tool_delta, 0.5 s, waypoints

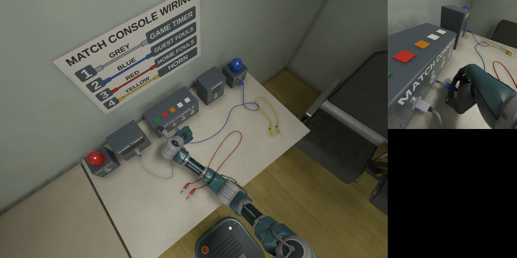R -115 1010 389, -26 91 32, 77 0 64, 4, tips 19 33 107, 19 58 108, 7 45 66, -10 42 59, -21 41 53. Base. Camera 1042, -4 92 38, 100 4 0

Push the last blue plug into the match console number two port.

R505501503500500500496t500503499i501497498m500500499r500500500l500500499 B500500500
